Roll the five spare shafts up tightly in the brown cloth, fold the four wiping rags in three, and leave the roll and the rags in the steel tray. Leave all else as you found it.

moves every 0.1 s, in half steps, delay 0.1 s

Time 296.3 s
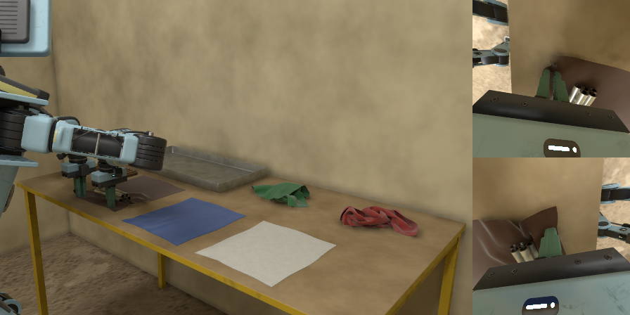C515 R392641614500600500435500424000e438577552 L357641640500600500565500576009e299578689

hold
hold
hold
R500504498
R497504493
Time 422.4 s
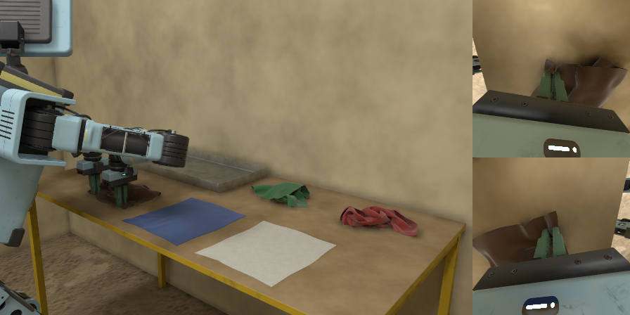C515 R400641617500600500435500424007e453577561 L368641648500600500566500575006e307576693

hold
R500506500500500500504 L500506500500500500504
R500504500500500500495 L500506500500500500495
hold
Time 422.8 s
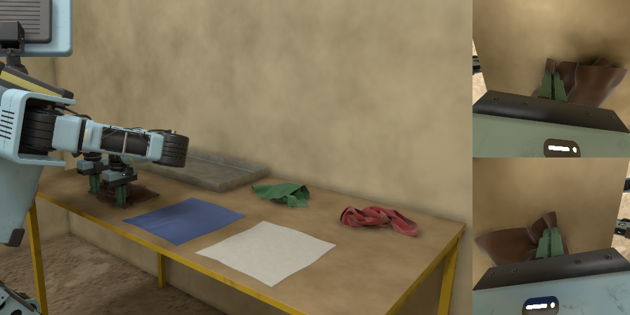C515 R400641617500600500435500424003e453577561 L368641648500600500566500575003e307576693

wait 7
R500502500 L500502502
R502496498 L500496502
R502488498 L500488502
R502480500 L498480500
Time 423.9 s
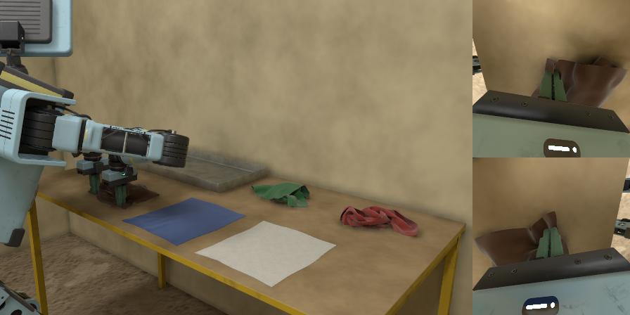C515 R400641617500600500435500424002e453577560 L368640648500600500566500575002e306576694

R500476500 L498476500
R502474498 L498474502
R502474498 L498474502
R502474498 L498472502
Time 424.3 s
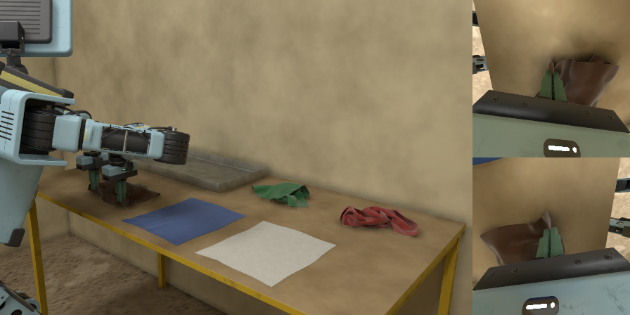C515 R400636617500600500435500424002e454575560 L368636648500600500566500575002e306574694

R502472500e503478505 L500472502
R502470500 L500470500e501478504
R502472500 L498470500
R502470498 L498470502
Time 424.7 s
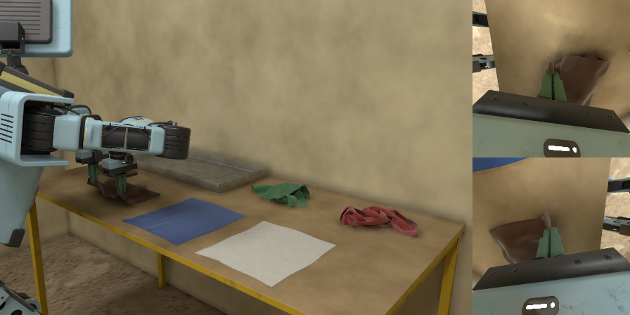C515 R401630617500600500435500424002e455570560 L368629649500600500566500575002e306570695

R502472498 L498472502
R502470498 L498470502
R502472498 L498470502
R504472499 L498470502
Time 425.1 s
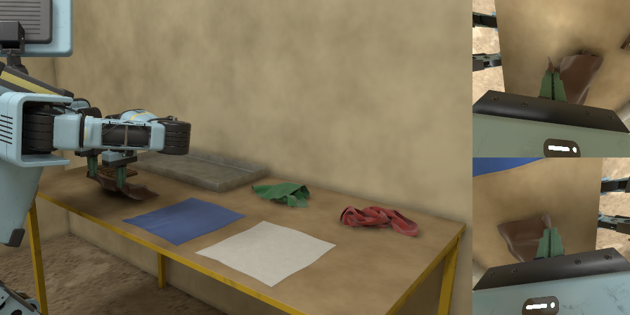C515 R401623617499600501435500424002e455567560 L367623649500600500566500575002e306566696

R504472499 L498472502
R504474499 L498476502
R502482498 L498480502
R502488498 L497488504
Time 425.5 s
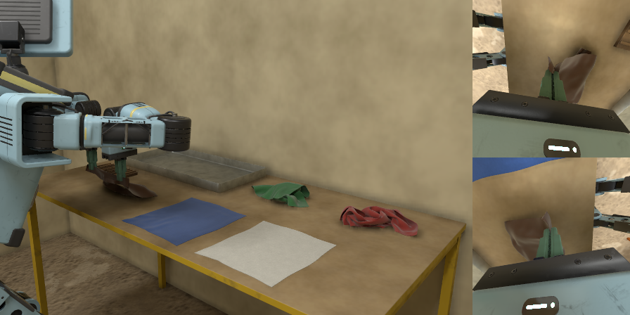C515 R401617617499600501435500424002e455564560 L367617649501600500566500575002e306563696

L497494504
hold
hold
L498502502
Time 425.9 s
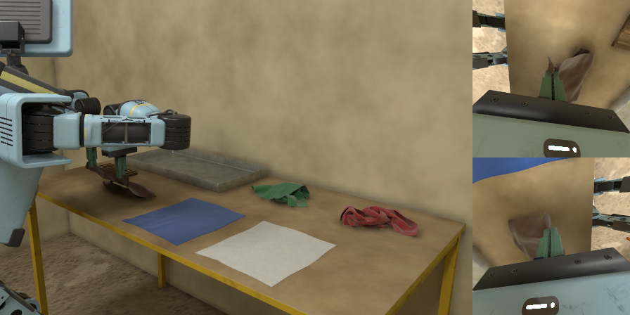C515 R401615617499600501435500424002e455563560 L367615649501600500566500575002e306562696

hold
L498500500
R502500498 L496500499
R501498496 L494498497
R499498496 L495496495
R499498496 L495494493
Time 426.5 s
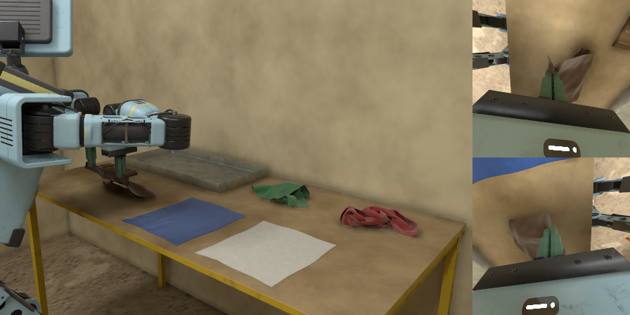C515 R401615617499600501435500424002e455563560 L366615648501600500566500575002e306562696

R497498495 L495494493
R497498495 L495494493
R496498497 L495494493
R496498497 L495494493
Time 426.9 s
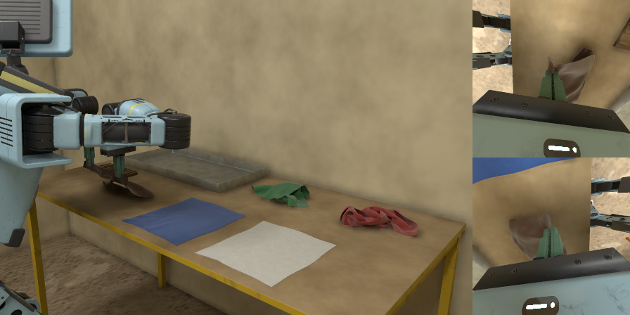C515 R400614616499600500435500424002e455563561 L365613646500600500566500575002e306562696

R496498497 L495494493
R498498498 L497496493
L497498495
R500500498
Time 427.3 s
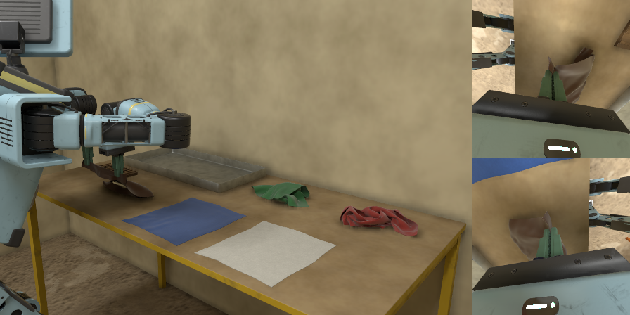C515 R400614616500600500435500424002e455563561 L365612645500600500566500575002e307561696

hold
L500500500
hold
R500500500
hold
R498500500 L498500500
R494498499 L496498501
R492496501 L494498501
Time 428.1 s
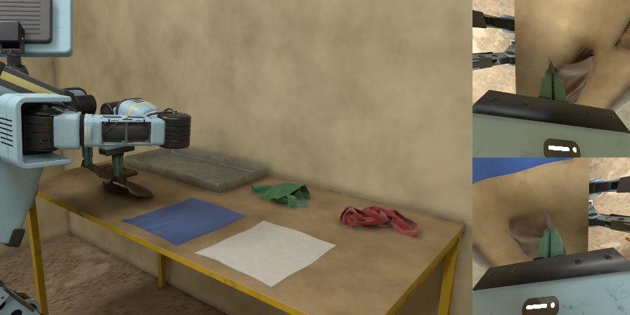C515 R399614616500600500435500424002e455563561 L364612645500600500566500575002e307561696

R492496501 L492496501
R492498501 L492496501
R492498499 L494498501
R494496499 L494498501
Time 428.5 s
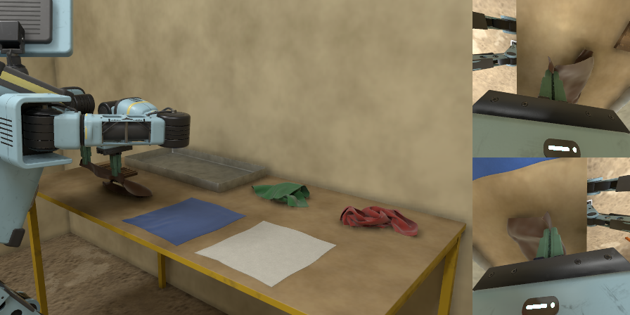C515 R397613616500600500435500424002e455562562 L363611645500600500566500575002e305561696

R496496499
R496498499 L496498501
R498500500 L498500500
hold
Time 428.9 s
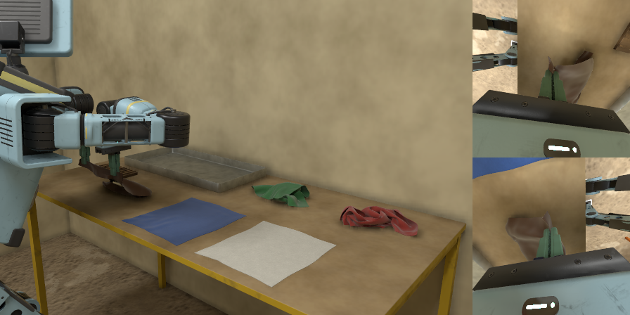C515 R396612616500600500435500424002e454562563 L362611645500600500566500575002e304561696

hold
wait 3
R498504500 L498502500
R498508498 L496508497
R497514493 L495514495
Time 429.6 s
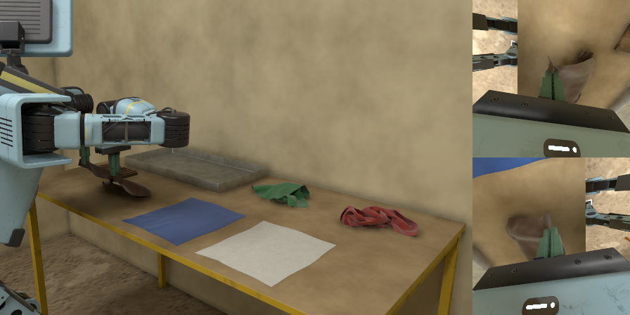C515 R396613616500600500435500424002e454562563 L362612645500600500566500575002e304561696

R495518491 L495518491e500504500
R493522491 L493522491e500506500
R493522491 L493524491
R493522493 L493526491
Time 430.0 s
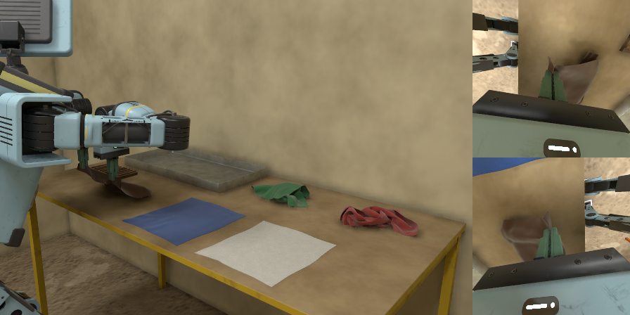C515 R395617614500600500435500424002e454564563 L360616643500600500566500575002e305562696

R493522493 L493524491
R495524493 L495524493
R497524495 L495524495
R497524495e498506502 L495526495
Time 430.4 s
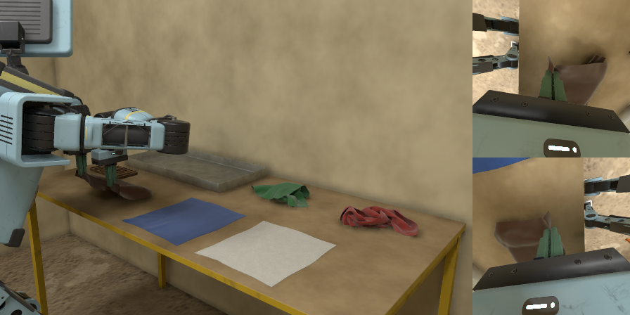C515 R394622612500600500435500424002e454568563 L359621642500600500566500575002e305566696

R495524495 L497526495
R497522495 L496526497
R498522498 L496526497
R498524498 L498524498
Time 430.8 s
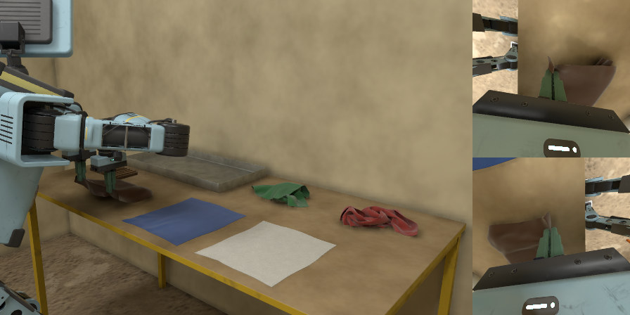C515 R393627612500600500435500424002e454570563 L358627641500600500566500575002e304569696

R500524500 L500522500
R500522500 L500522500
R500522500 L500524500
R500522500 L500522500
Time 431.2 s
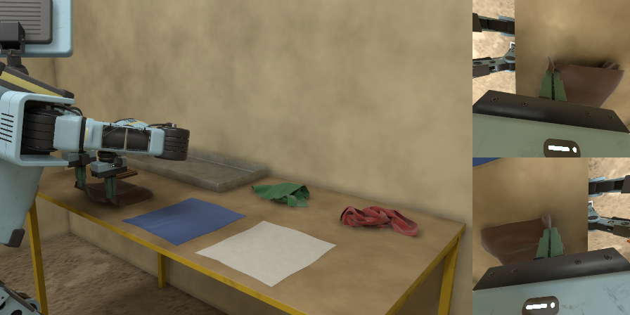C515 R393633612500600500435500424002e453573562 L358633641500600500566500575002e304573695

R502522500 L500522502
R502520500 L500522502
R500520500 L500520500
R500514502 L502514500
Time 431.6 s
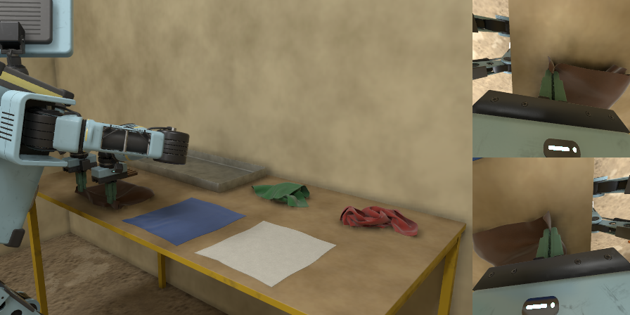C515 R393637612500600500435500424002e453576562 L358637641500600500566500575002e304576695

R500510500 L502510500
Le502494500
hold
hold
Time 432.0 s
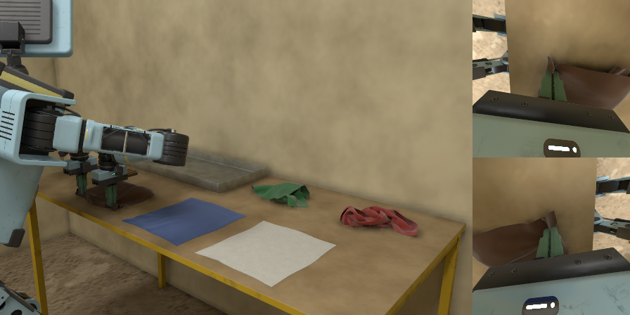C515 R393639612500600500435500424002e453577562 L359638641500600500566500575002e304576695

hold
hold
R500500500500500500510 L500500500500500500510
R500500500500500500505 L500500500500500500505
R500500500500500500506 L500500502500500500511
